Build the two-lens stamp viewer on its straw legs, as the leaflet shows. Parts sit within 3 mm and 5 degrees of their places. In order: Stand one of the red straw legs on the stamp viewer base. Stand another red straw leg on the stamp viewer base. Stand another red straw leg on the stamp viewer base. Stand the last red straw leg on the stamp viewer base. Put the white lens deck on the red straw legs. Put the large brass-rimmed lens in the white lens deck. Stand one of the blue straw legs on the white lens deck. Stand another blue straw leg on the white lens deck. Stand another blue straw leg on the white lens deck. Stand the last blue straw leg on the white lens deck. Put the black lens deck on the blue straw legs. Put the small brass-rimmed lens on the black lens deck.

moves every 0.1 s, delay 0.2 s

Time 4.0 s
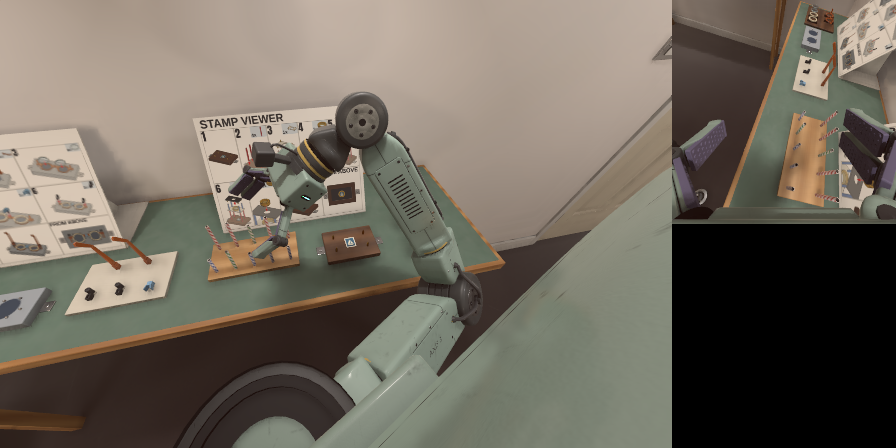C547 R460578319425562478459482589120e552611302

hold
B498498500
B492493500
B483486500
B474479499
B466473499
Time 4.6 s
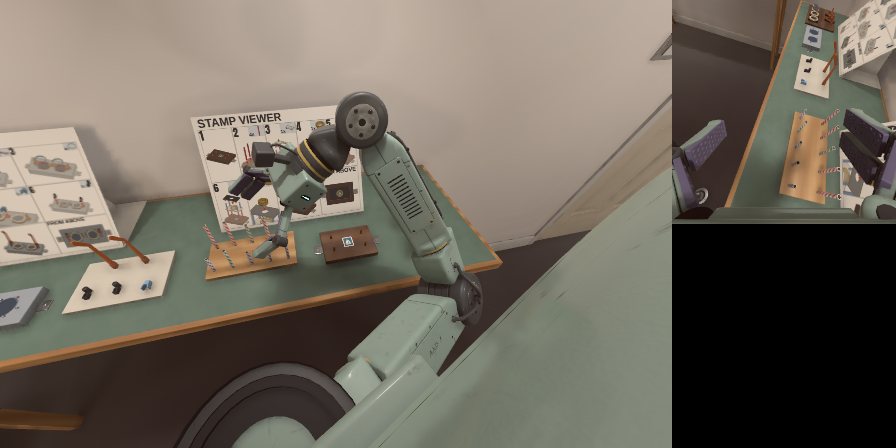C547 R460578319425563478459482589120e553611302

B461469500
B457465500
B453462499
B450460499
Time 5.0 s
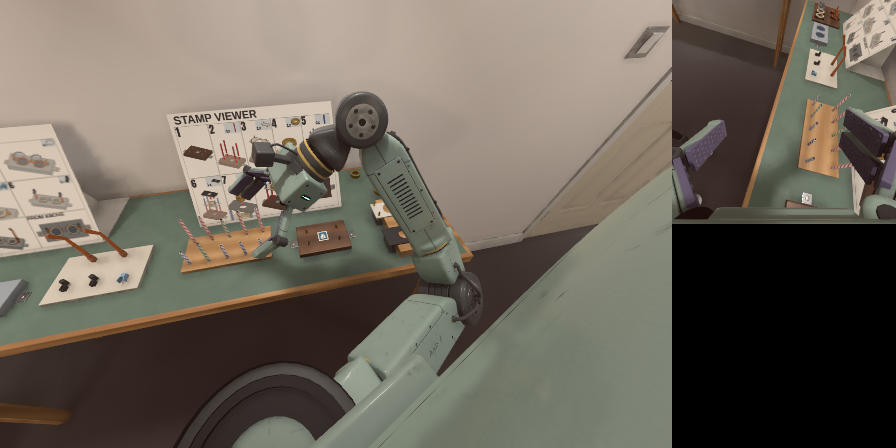C547 R460578319425563478459482589120e550611303

B450459499
B451460499
B454463499
B459467500
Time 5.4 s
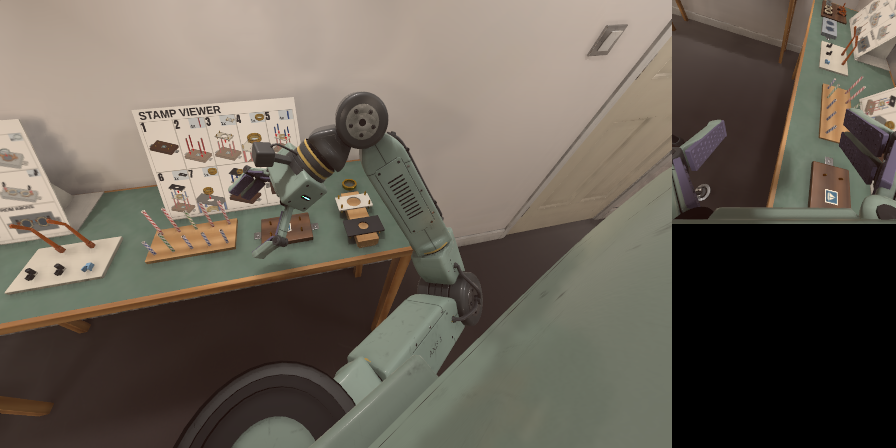C547 R460578319425562478459482589120e549611304

B466472500
B471476500
B479483499
B487489499
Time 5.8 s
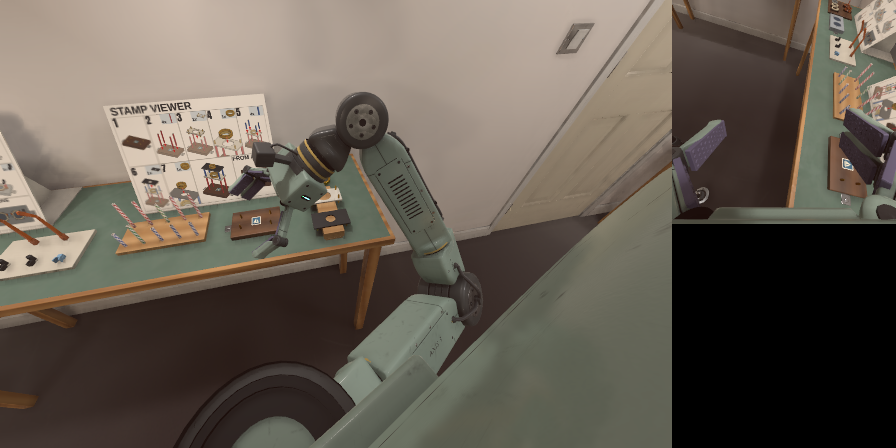C547 R460578319425562479459482589120e552611302

hold
hold
hold
hold
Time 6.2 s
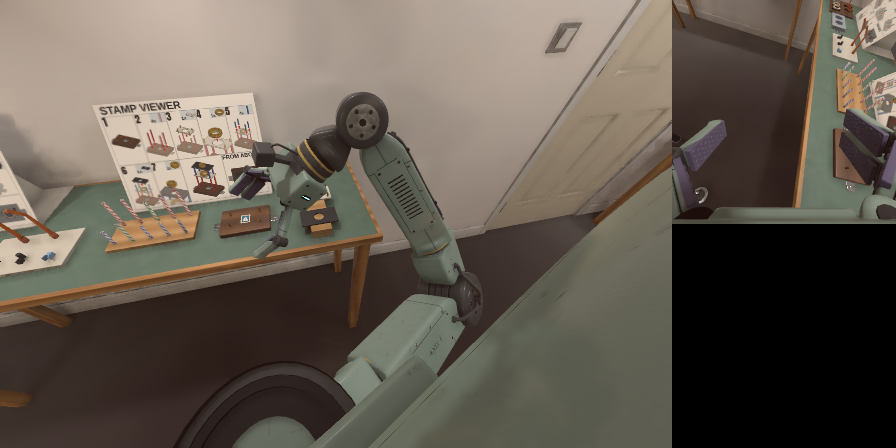C547 R460578319425562479459482589120e552611302

hold
hold
hold
hold
R499501501501499500500
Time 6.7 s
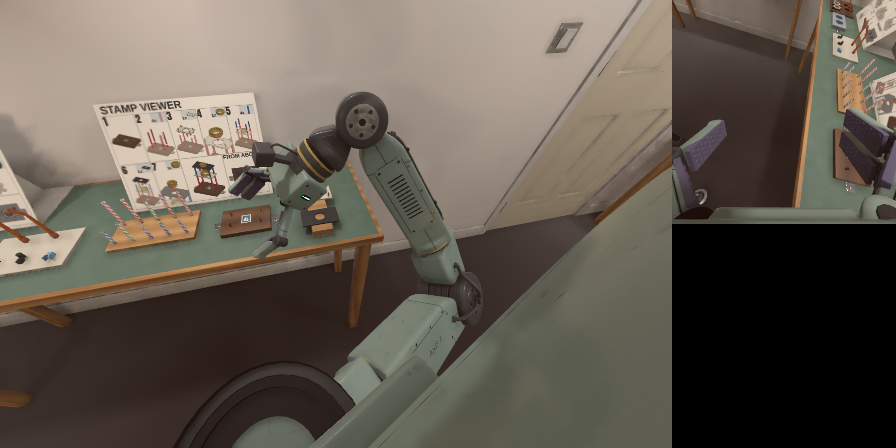C547 R460578319425562478459482589120e552611302

R498502502503498500500
R497503502506497499500e500497502
R495504503508495499500
R494505505510494499500e500494503
R493507506512492499500e500493503
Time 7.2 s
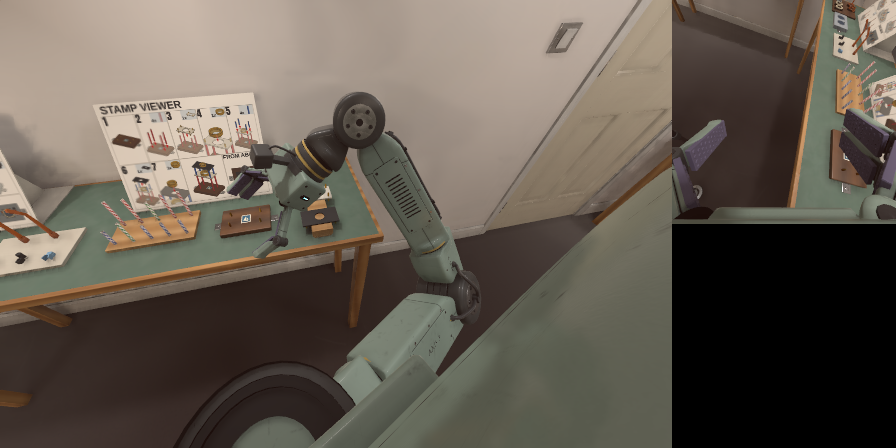C547 R459579320426564479457478587120e552611303

R493508506514491498500e500493504
R491509507516489498500e498493506
R491509508518488498500e496491507
R490510509519486497500e496490508
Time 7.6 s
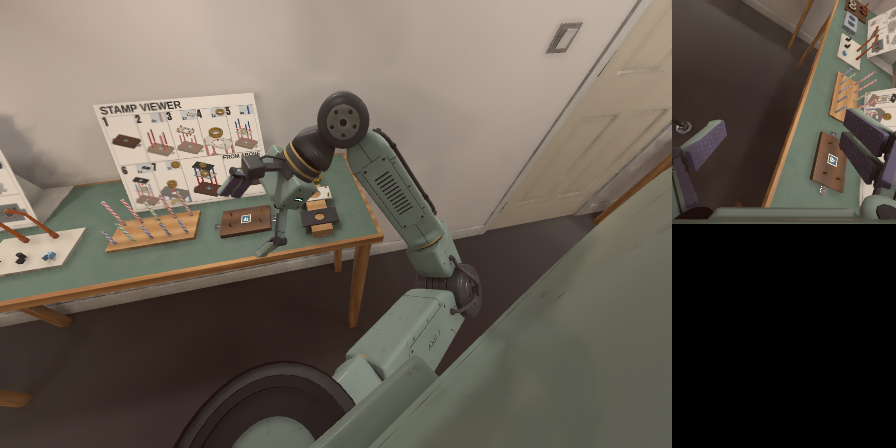C547 R455582323430569483444462574120e551607306

R490511509521484496500e496489508
R489512510522483496500e497488507
R488513511524481495500e494488509
R489512512524479494500e495487509
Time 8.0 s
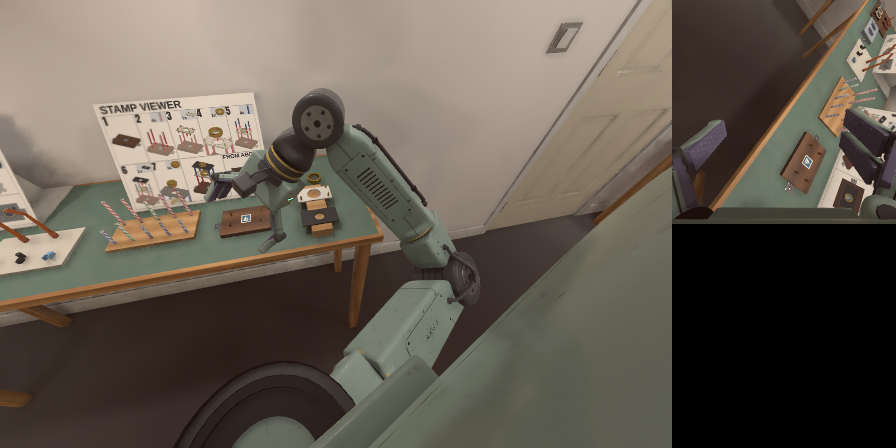C547 R451587327437577490428447545120e549603309

R489512512525476493500e493486510
R489512512526475492500e493487510
R489512513526474492500e493486509
R489512514526473490500e493483509
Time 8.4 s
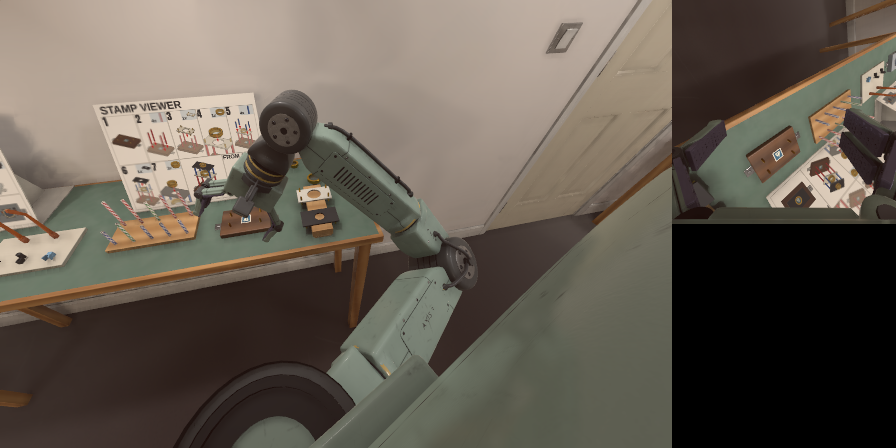C547 R446592332446584500416446498120e546597314

R490511513527471489500e491483509
R490510513527469488500e490484509
R489509514526468486500e489484510
R490508514526467485500e489484509
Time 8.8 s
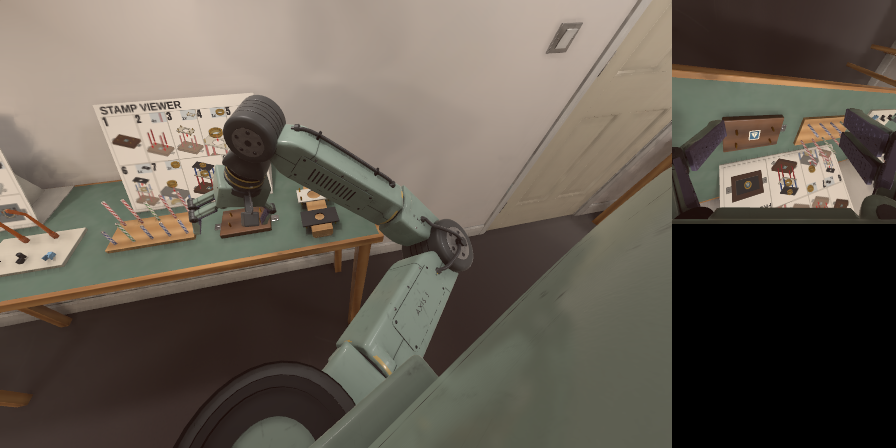C547 R441597338457589514422471444120e542590318

R490507514525467484500e490484508
R491506514524467483500e490484507
R490504513523467482500
R490503513523467480500
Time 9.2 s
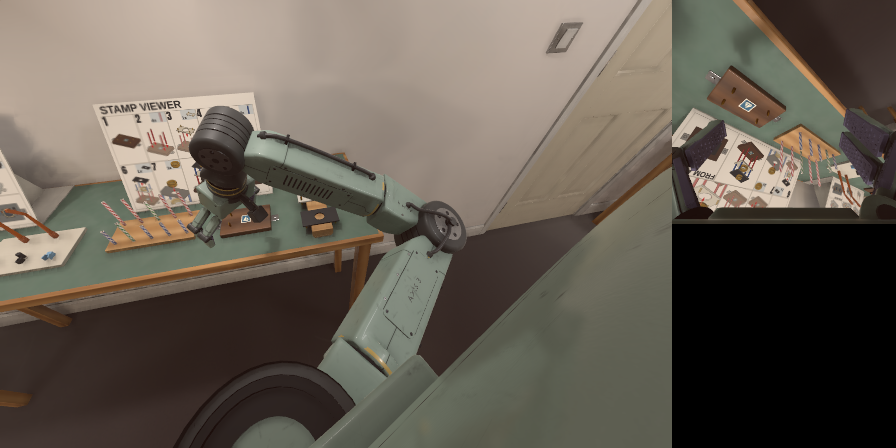C547 R437601344468590529458514410120e538583321

R490501512522468480500
R491501511521469479500
R491500511520470479500e488486505
R490498511520470478500e489488505
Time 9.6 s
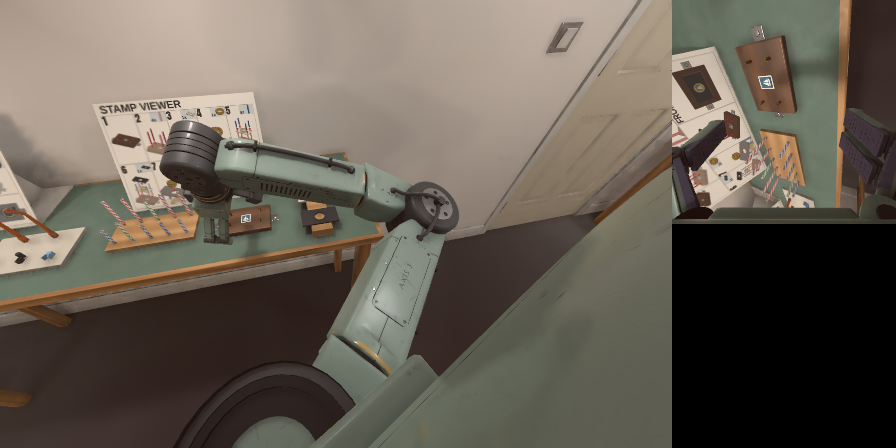C547 R432602350476586545513549414120e533575324

R491497509518472478500e489487504
R492497508517475478500e490488504
R491496508516476479500e490487503
R491496507515477479500e489489503
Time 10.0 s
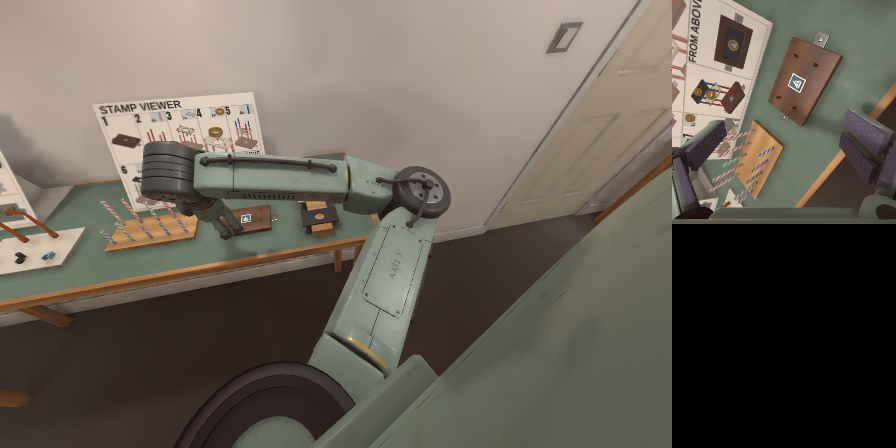C547 R428601354481578559563556446120e528570326

R492495506514479479500e491490503
R492495505513481481500e491490502
R492495505512483482500e492489501
R493496504511485484500e493492501
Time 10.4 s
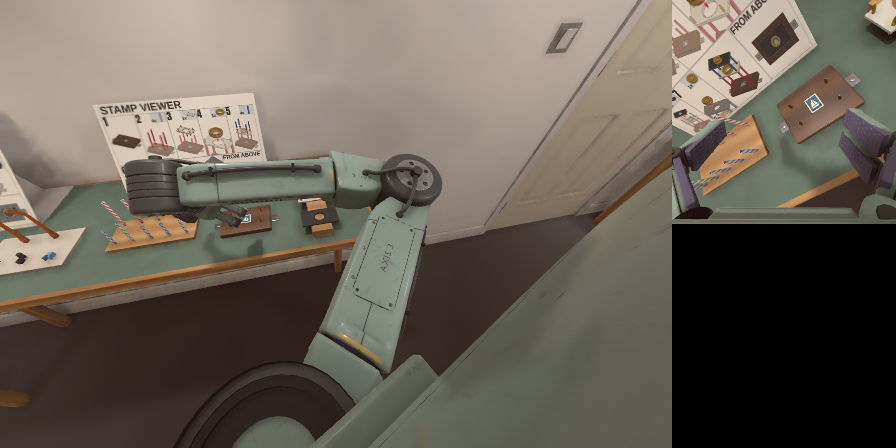C547 R425600357482571568588542479120e525567327

R494496503510487485500e494493501
R494496502509489487500e494493501
R495496502507490489500e495495500
R496497501505492491500e497496500
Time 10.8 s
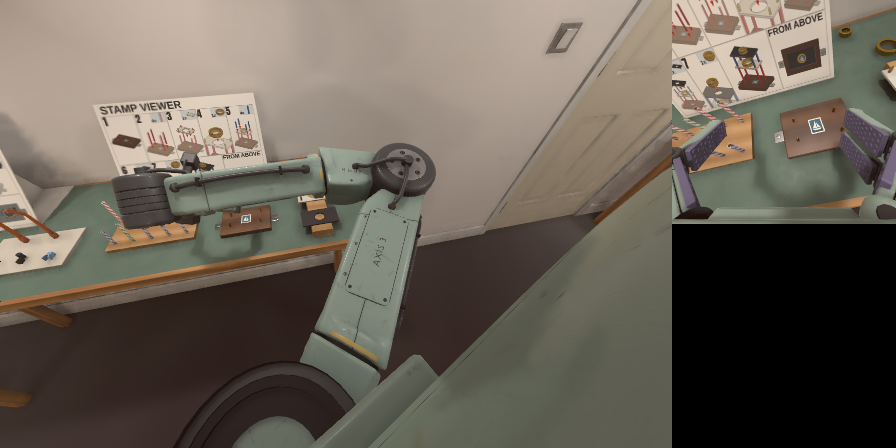C547 R422598359483562577598516509120e521561328

R497498501505494493500e497496500
R498498501504496495500
hold
R500499500500500499500
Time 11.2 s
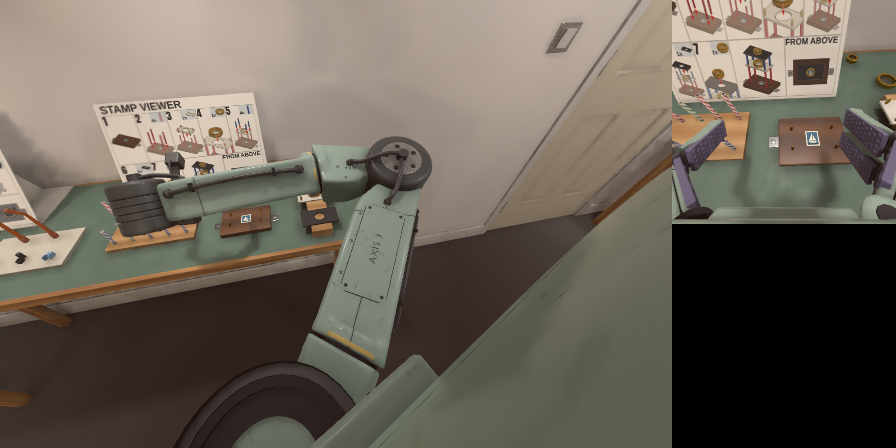C547 R420596359482558579598503520120e520560328

R500500500
R500500500500500500500
hold
R500498500500500500460
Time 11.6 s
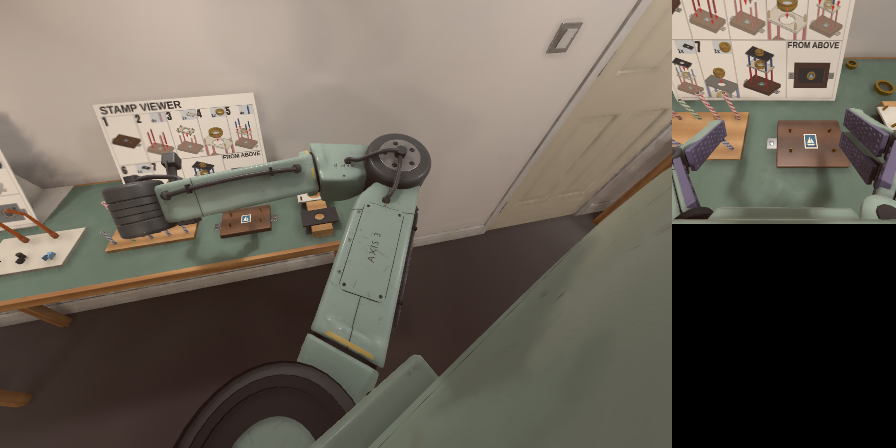C547 R420596359482557580598500522120e519559328

R498487501500500500460
R495474501500500500460
R490464502500500500460
R485461504500500500460
R479464507500500500460
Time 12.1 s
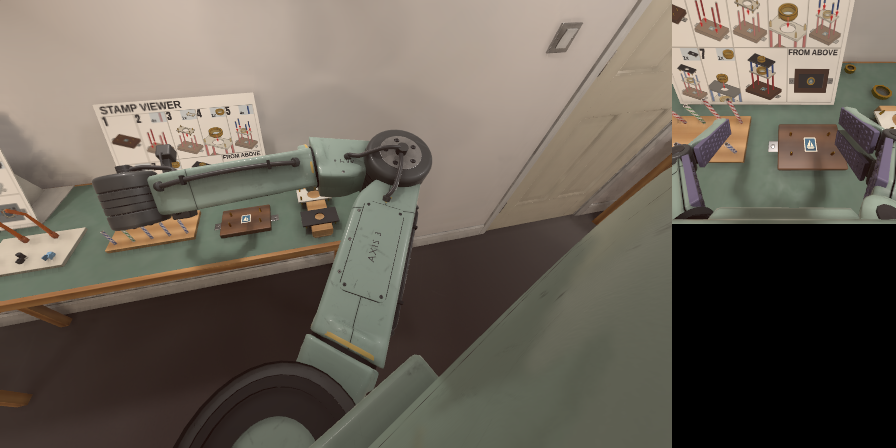C547 R418589360482558580598500522105e517555327

R472469509500500500460
R466482511500500500460
R463495513501500500460
R467514513501500501460
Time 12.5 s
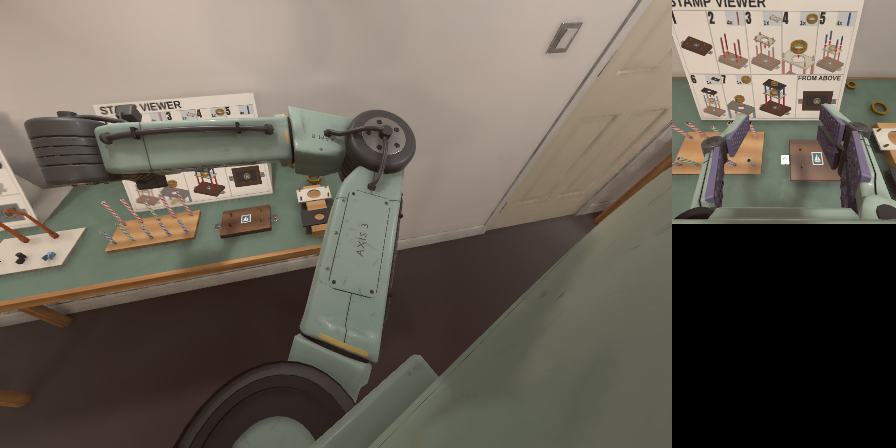C547 R408574363482558580598500522069e505549329

R473529511
R481538510
R487541508501500500500
R491544506e492518506
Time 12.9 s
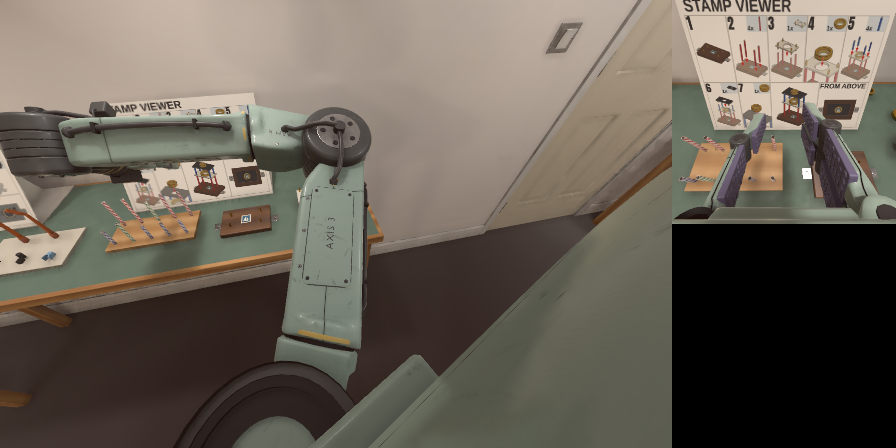C547 R395581368483558580598500521033e494554332

R494544505
R496544504
R497542504
R497533506
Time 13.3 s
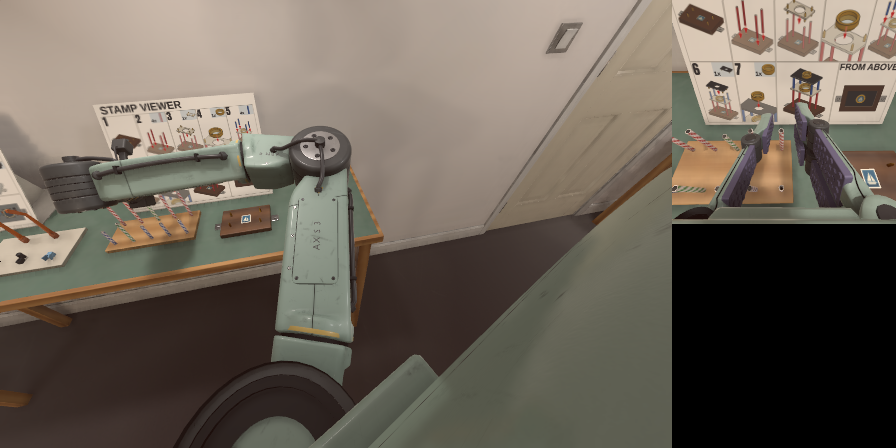C547 R391600371483557580598500521025e491563335

R498523509
R499513507
hold
R500501500
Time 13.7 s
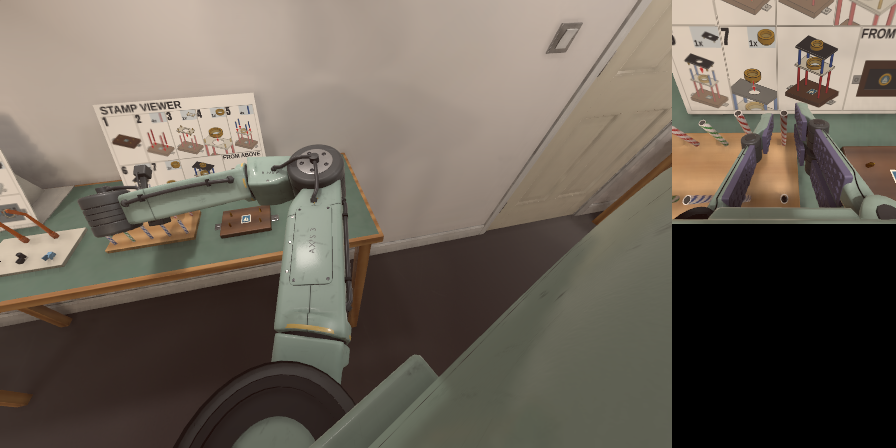C547 R390613374483557580598500521025e490569336

hold
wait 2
R500499500500500500476
hold
hold
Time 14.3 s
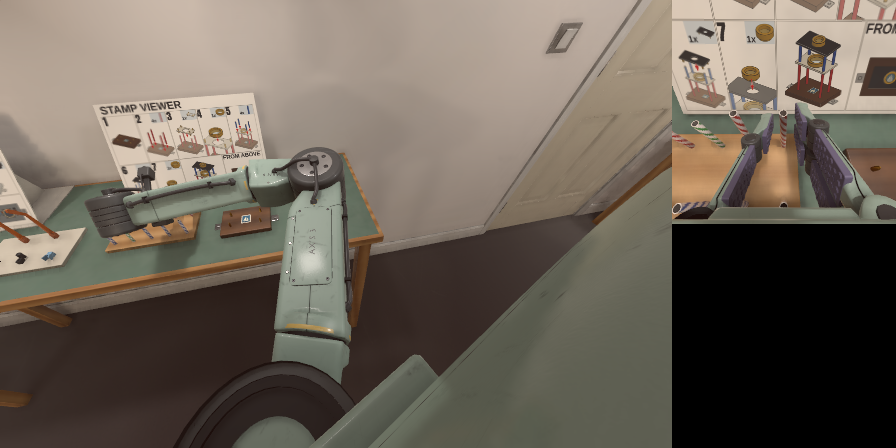C547 R390613374483557580598500521025e490569336

hold
hold
hold
hold
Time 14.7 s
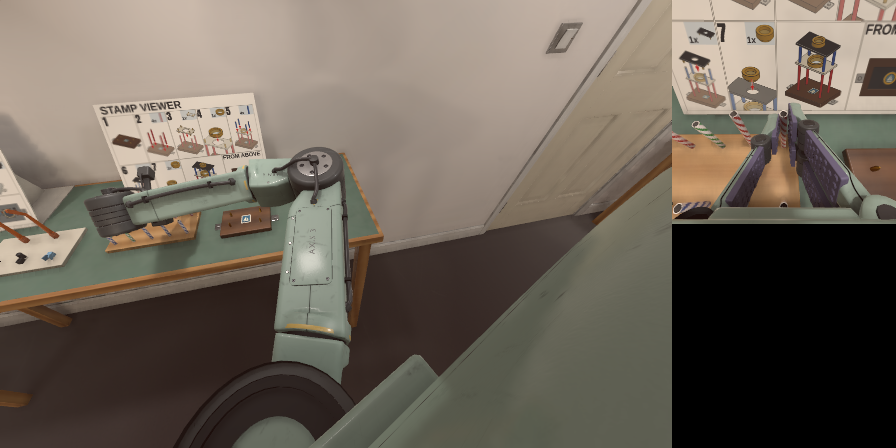C547 R390613374483557580598500521007e490569336

hold
R500496500
R501485500
R510480500
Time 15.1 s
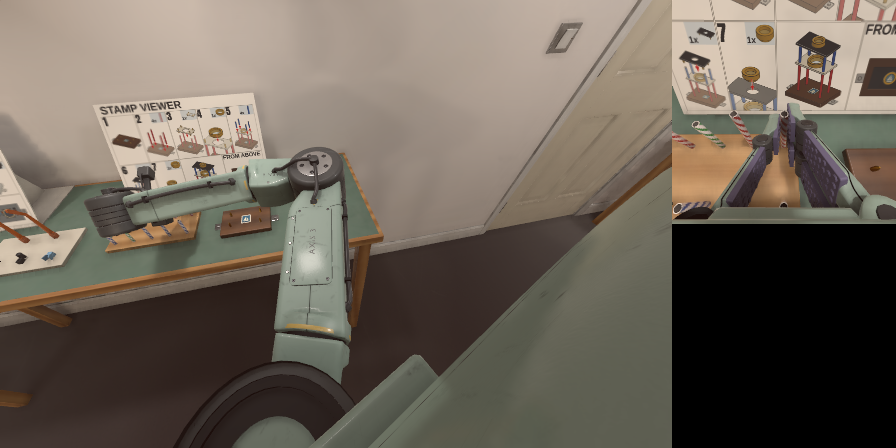C547 R390613374483557580598500521007e490569336

R526484502e527488496
R543491503e542491494
R551495503e551493490
R554497504
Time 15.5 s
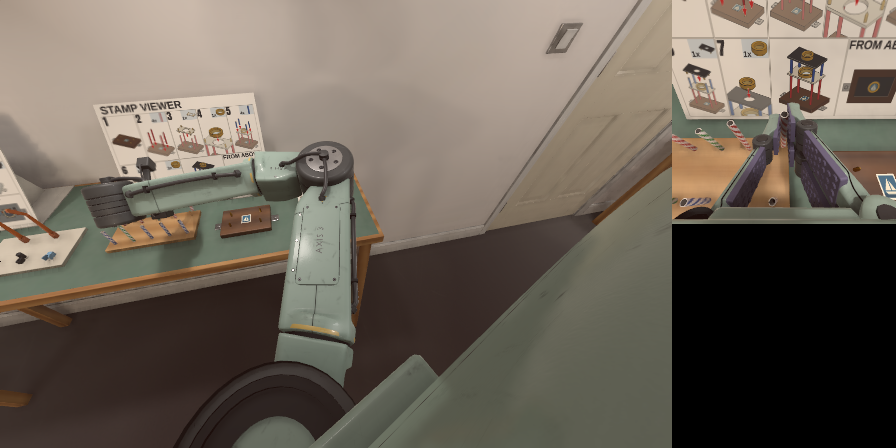C547 R398606375482557580598500521007e501564334

R557497504
R556498504
R557500504
R550503503
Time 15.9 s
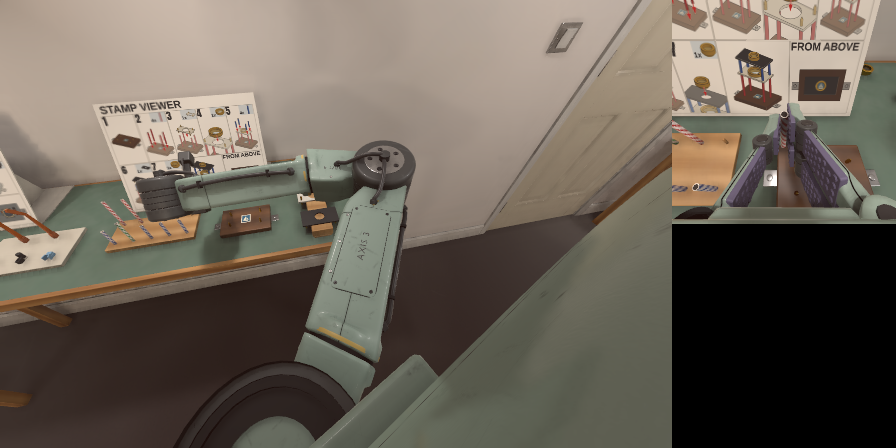C547 R421604376482557580598500522007e525563326

R535506502
R520507502
R508505501
hold
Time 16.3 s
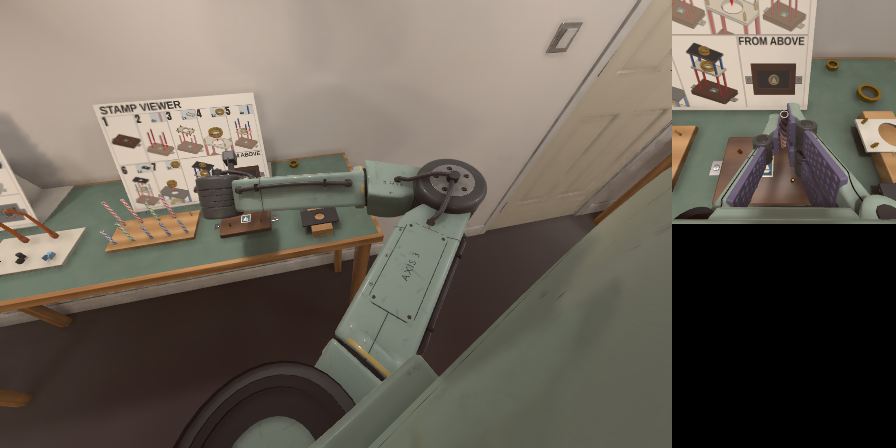C547 R440606377482557580598500522007e541565317

R500500500
hold
R500502500
R500507500
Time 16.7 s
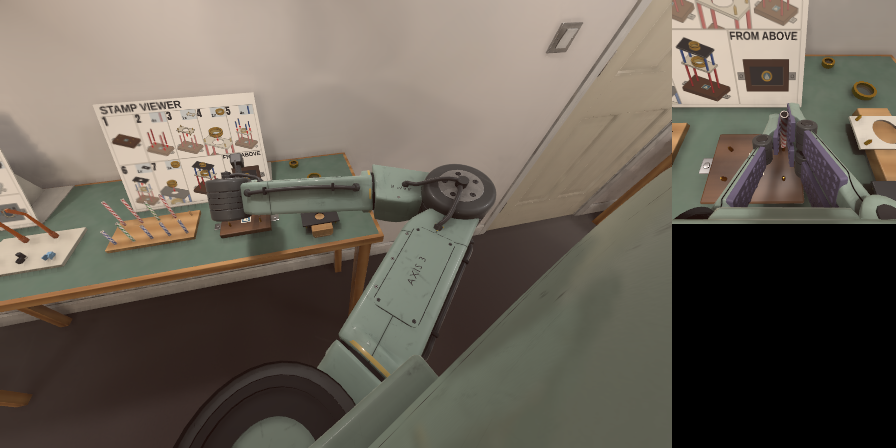C547 R441607377483557580598500521007e541565317

R500511500
R500513500
R500511500
R500507500
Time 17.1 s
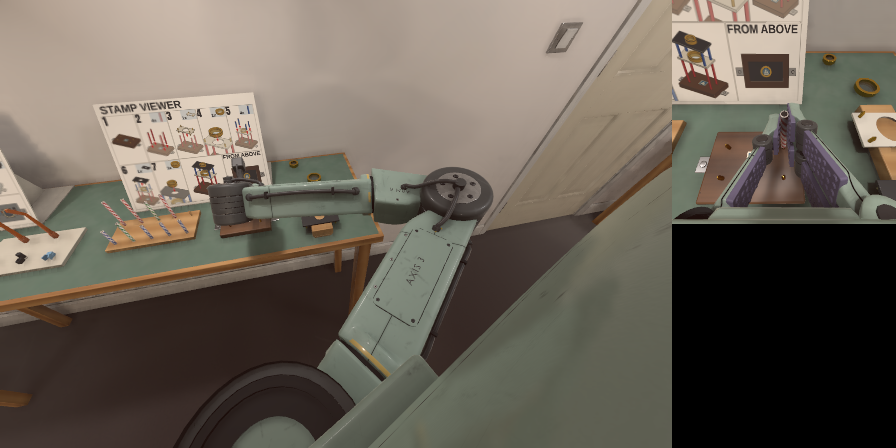C547 R441611377482557580598500521007e541568318

hold
hold
R500502500500500500517
hold
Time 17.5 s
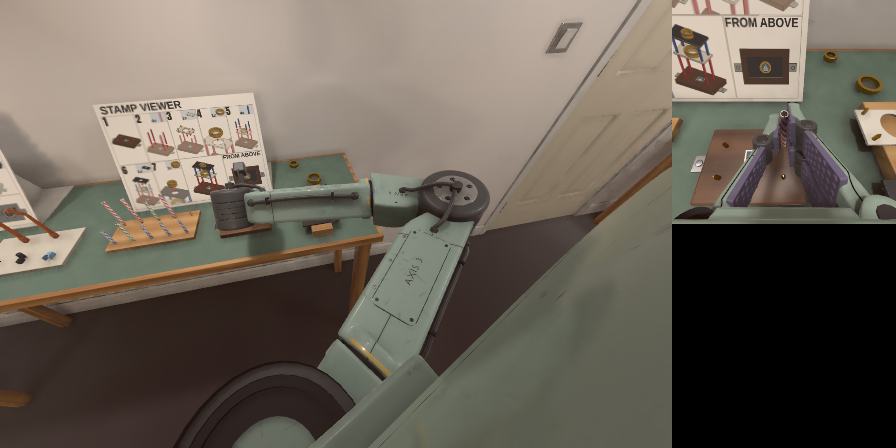C547 R441612378482557581598500521007e541569318

hold
hold
hold
hold
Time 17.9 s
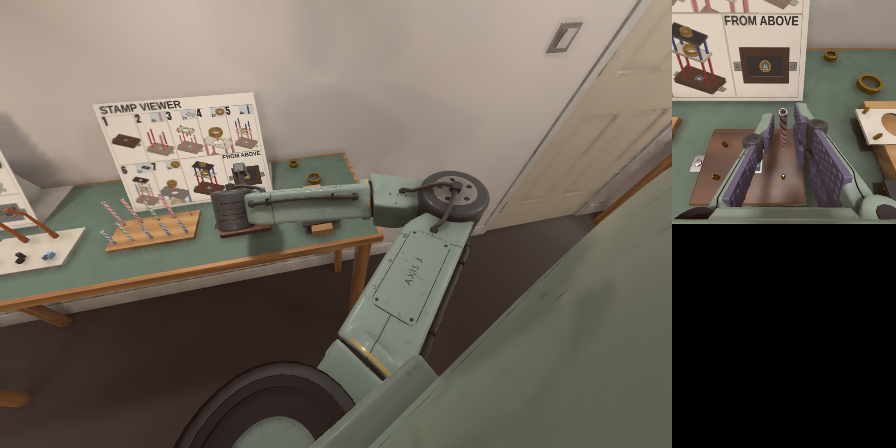C547 R441613377482556581598500521024e541569318

R501496496
R503490487
R500484479
R489480478
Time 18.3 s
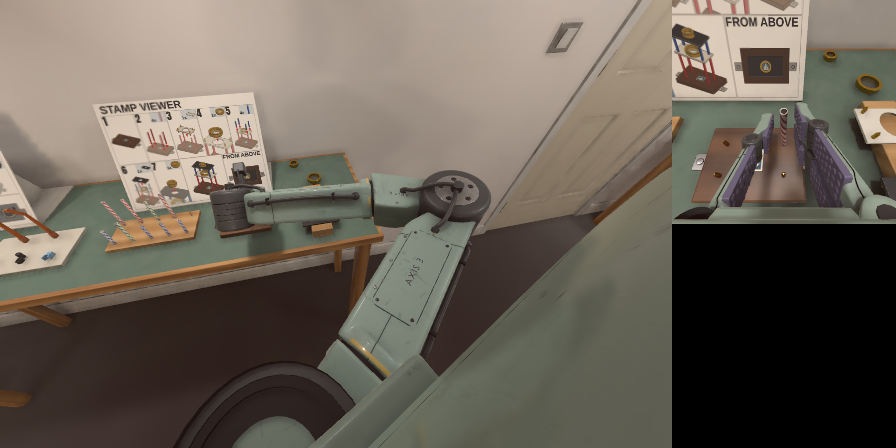C547 R441611375482556581598500521024e542567317

R475478481e475482513
R462478486e462480520
R454480490
R451484492
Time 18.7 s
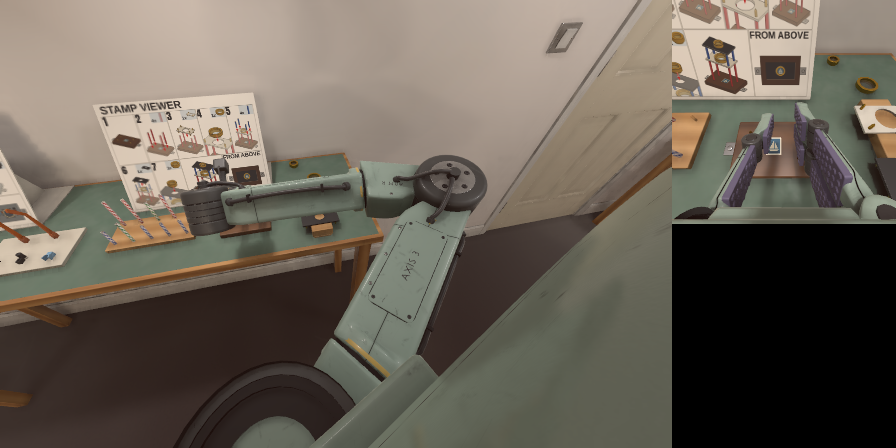C547 R432601367482556581598500521024e533561322

R450486495
R448489497
R448494498
R449498500
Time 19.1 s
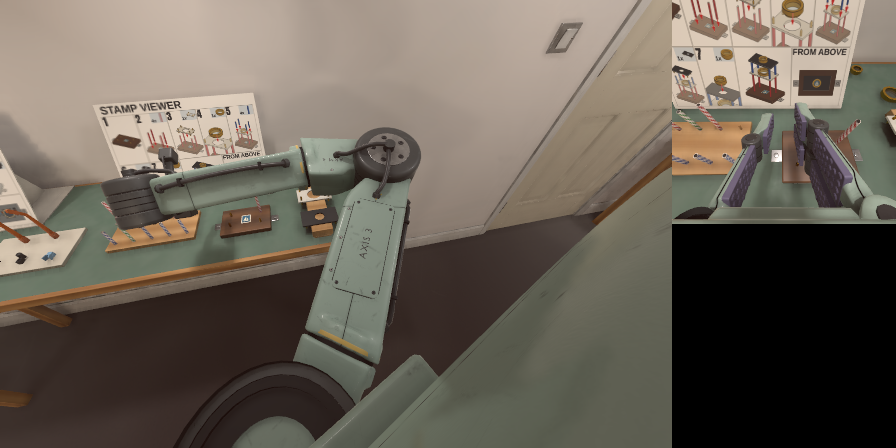C547 R413596364483557581598500521024e516557329

R448505503
R452515506e452507504
R459526508e461512503
R471534510
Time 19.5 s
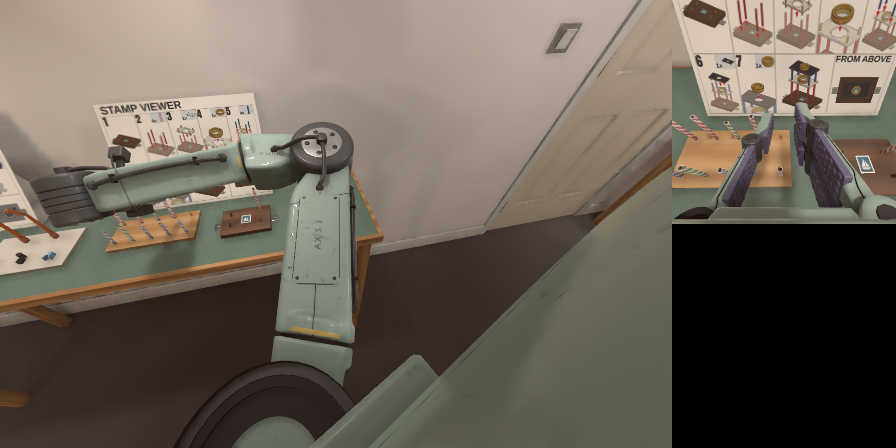C547 R388598365483557580598500521024e487558333

R482536512
R492529513
R497519511
R500508506
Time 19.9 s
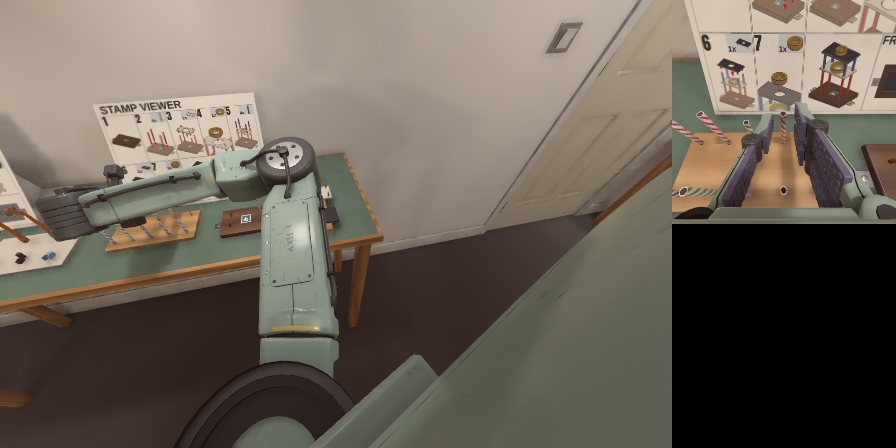C547 R379611370483557581598500521024e478565334

hold
hold
R501500500500500500476
hold
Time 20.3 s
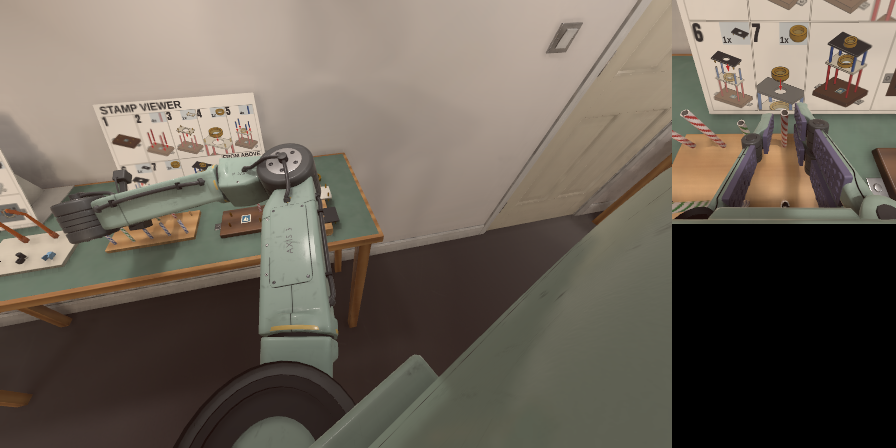C547 R379613372483556581598500521024e478567335

hold
hold
hold
hold
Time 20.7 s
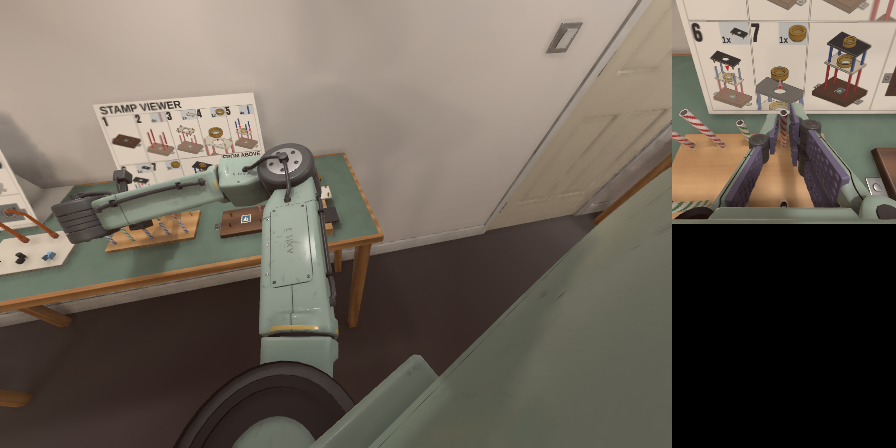C547 R379613372483556581598500521007e478567335

hold
hold
R500499500
R500491500
R501482500
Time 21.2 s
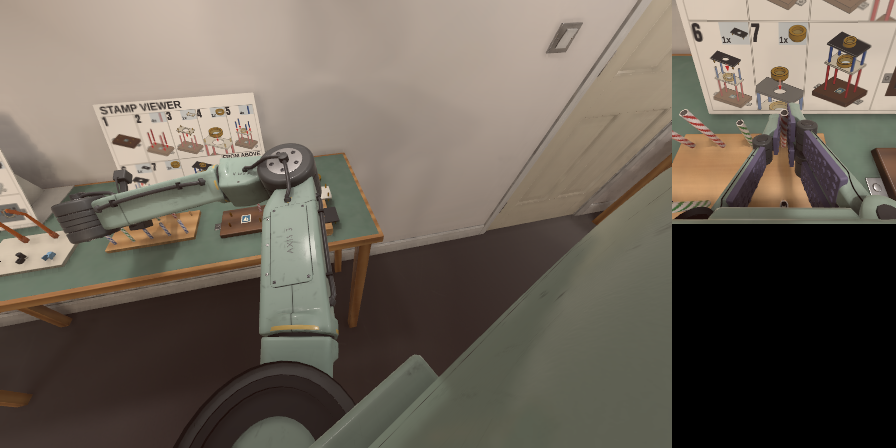C547 R379613372483556581598500521007e478567335

R512483499
R526489498
R539493498e538490499
R545495498e544491497
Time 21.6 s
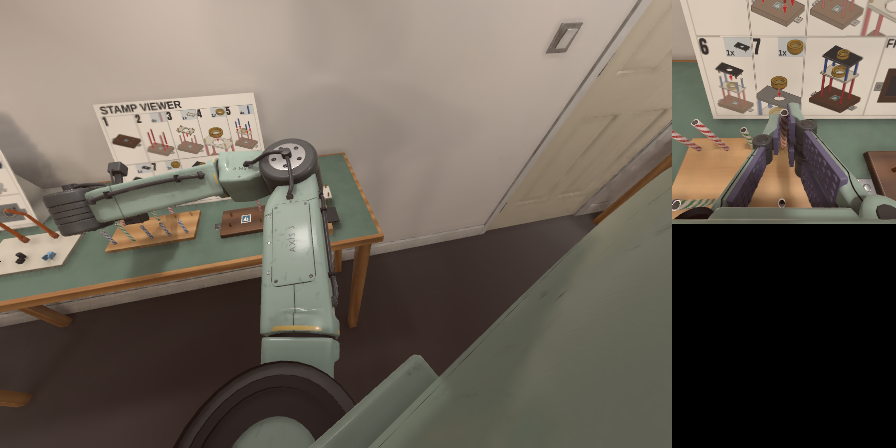C547 R381608371482557581598500521007e481564335

R550497497e548492494
R551498496
R551498497
R549498497
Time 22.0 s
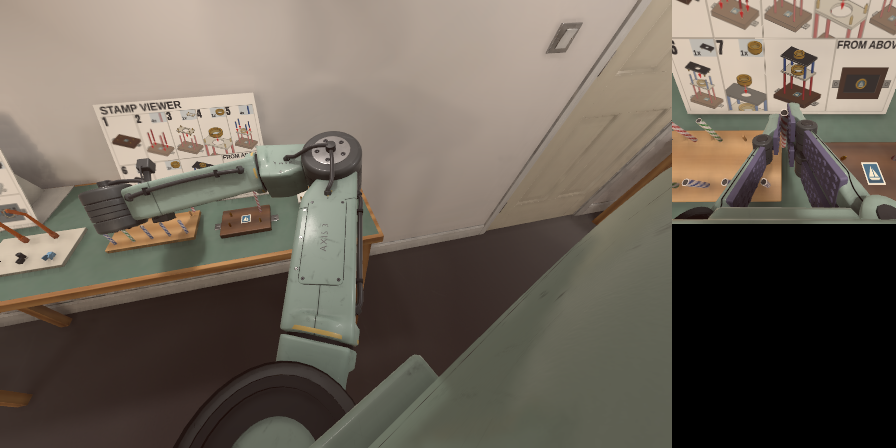C547 R402605370482556581598500522007e505560332

R549499497
R550500497
R550501497
R547501497
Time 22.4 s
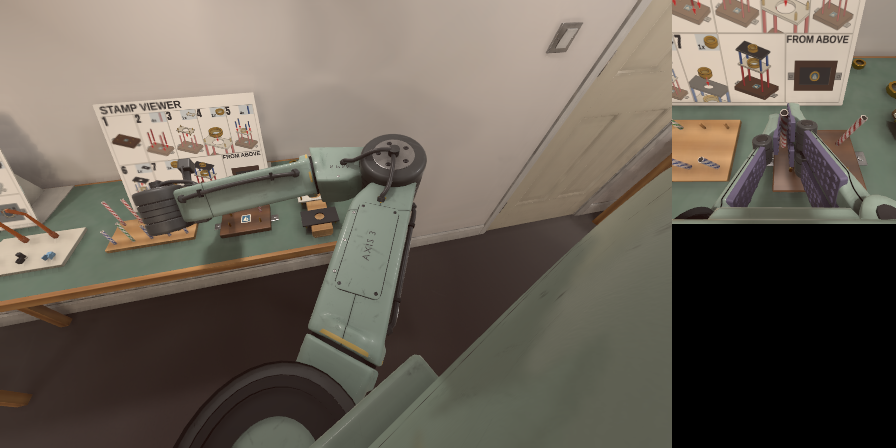C547 R424604368482556581598500522007e527560324

R535504498
R522508499
R510507499
hold
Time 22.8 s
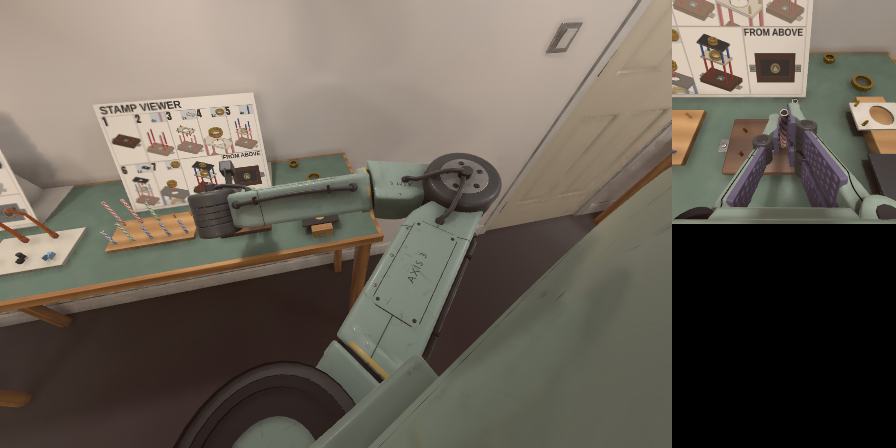C547 R442605367482556581598500522007e543561315

R500500500
hold
hold
hold
R500505500
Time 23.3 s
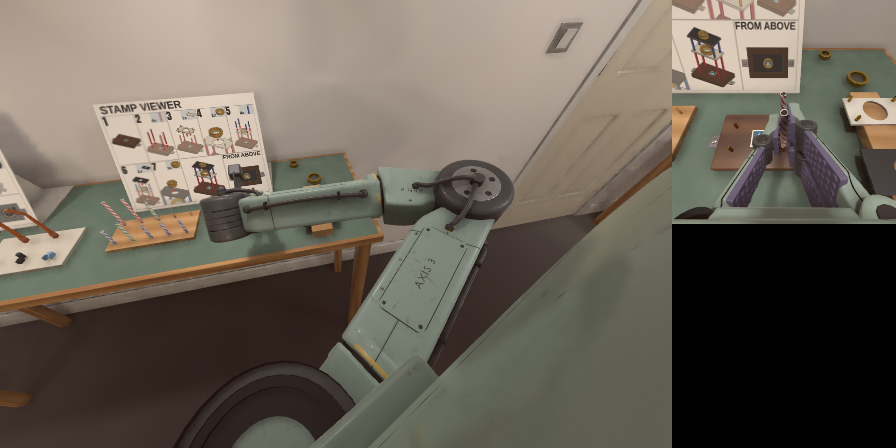C547 R443607367483557581598500521007e544562314

R500511500
R500513500
R500512500e499503502
R500507500
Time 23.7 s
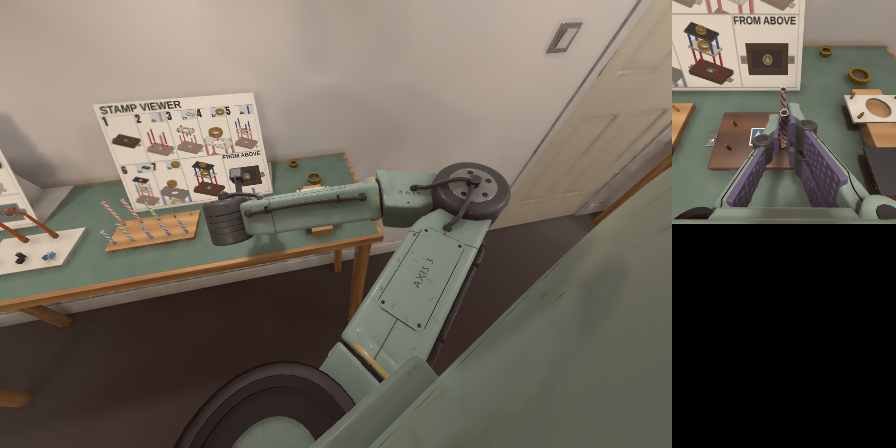C547 R443610367483557581598500521007e544563315

hold
R500501500
hold
R500501500500500500517
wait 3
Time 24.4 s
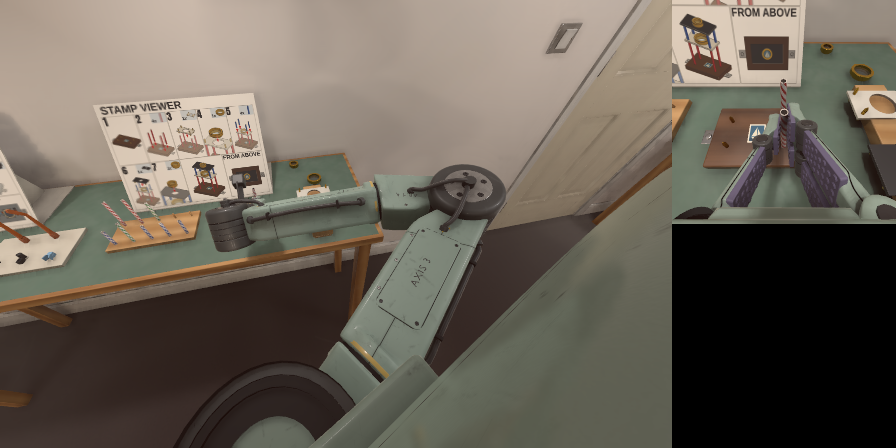C547 R443612367483556581598500521007e543564315

hold
hold
hold
hold
hold
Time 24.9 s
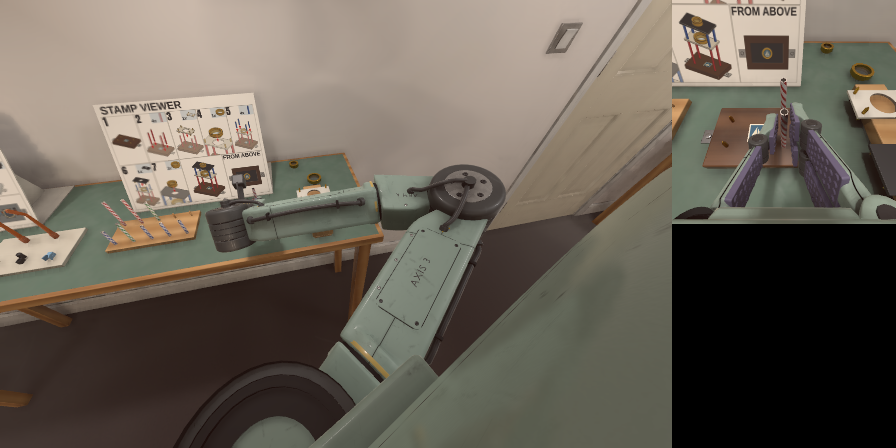C547 R443613367483556581598500521021e543564315

hold
R501499498
R503493490
R502486483
R493480483
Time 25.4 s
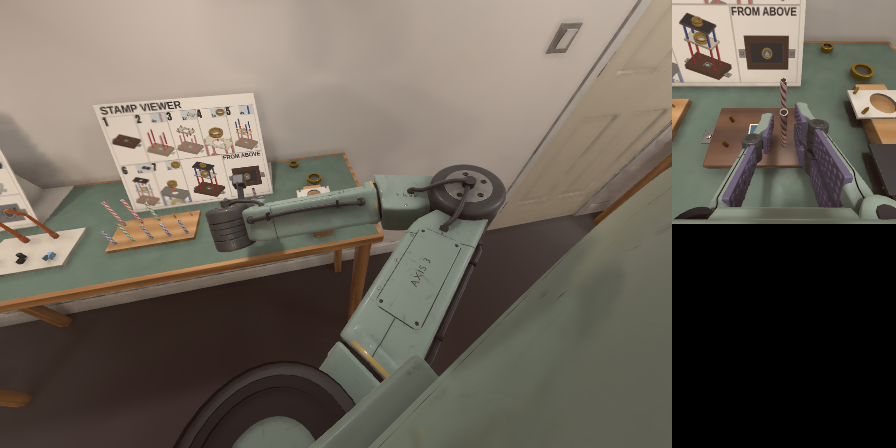C547 R443613367483556581598500521024e543564315

R481476486
R467477491
R456479494
R451483496
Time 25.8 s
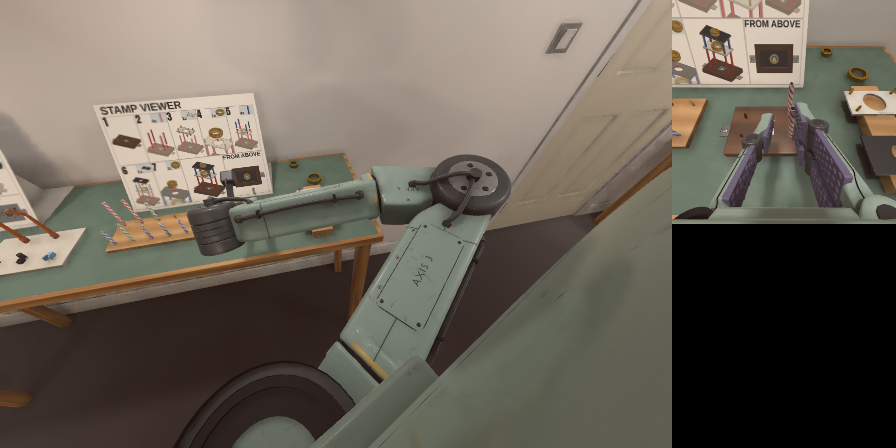C547 R439603359482556581598500521024e536558318

R449486497
R448488498
R448490499e445491513
R448493500501500501500e446493509
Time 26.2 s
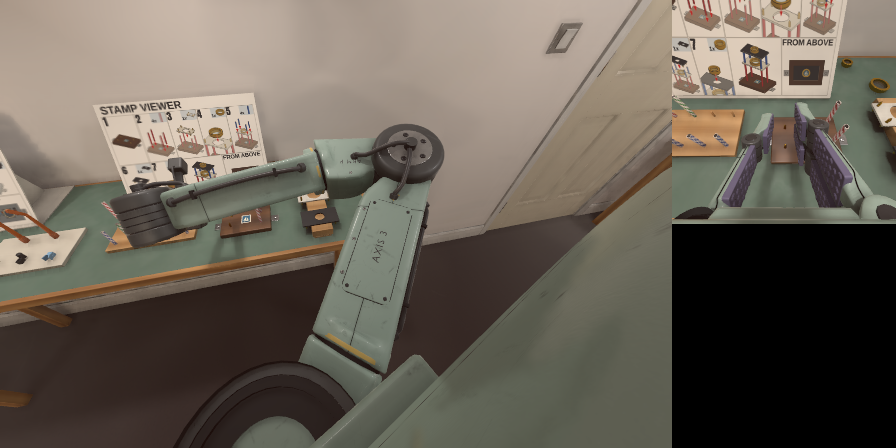C547 R417596358483556581598500521024e513553328

R447495500
R447498501
R447501502
R448505504
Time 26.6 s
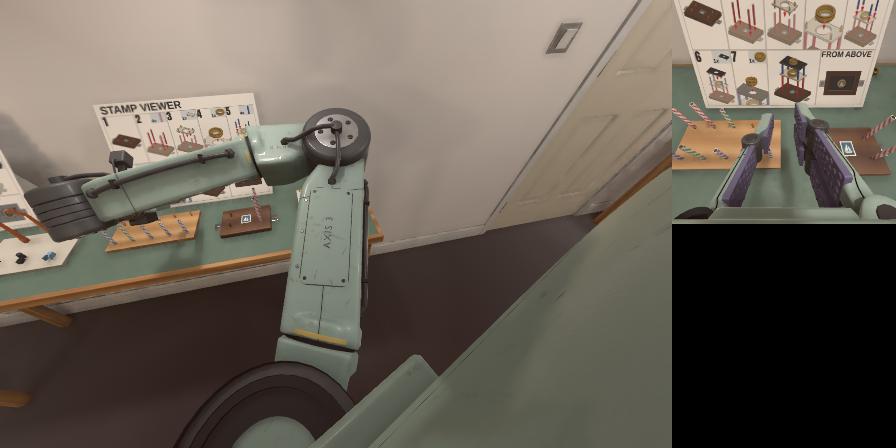C547 R397593358483556581598500521024e495551331

R448509505501499500500
R450516507
R454523509
R465531511e469518496
